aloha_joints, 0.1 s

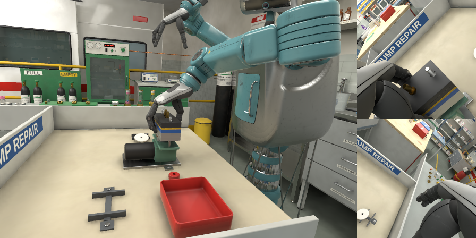R joints 129 21 -83 106 -96 96 -96, 465 -33 368, 0 0 -100, 100 0 0, 96, tips 15 -12 123, 21 106 124, 4 106 125. L joints 98 56 -101 127 44 -77 89, 487 226 105, 0 0 -100, -99 -16 0, 49, tips 15 -15 124, 24 -79 125, 7 -79 125. Torso joints 263. Base. Camera 535 834 284, -13 -96 -24, -99 12 6
[1.711, 0.979, -1.771, 2.221, 0.772, -1.346, 1.546, 0.51, 0.015, -0.015, 0.124, 0.024, -0.079, 0.125, 0.007, -0.079, 0.125, 2.243, 0.362, -1.442, 1.844, -1.672, 1.682, -1.672, 1.00, 0.015, -0.012, 0.123, 0.021, 0.106, 0.124, 0.004, 0.106, 0.125, 0.263, 0.000, 0.000, 0.000]

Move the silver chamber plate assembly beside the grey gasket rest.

[1.753, 0.986, -1.735, 2.237, 0.833, -1.379, 1.519, 0.36, 0.019, -0.060, 0.108, 0.022, -0.054, 0.119, 0.006, -0.054, 0.117, 2.244, 0.363, -1.442, 1.847, -1.672, 1.682, -1.671, 1.00, 0.015, -0.012, 0.123, 0.021, 0.106, 0.124, 0.004, 0.106, 0.125, 0.264, 0.000, 0.000, 0.000]
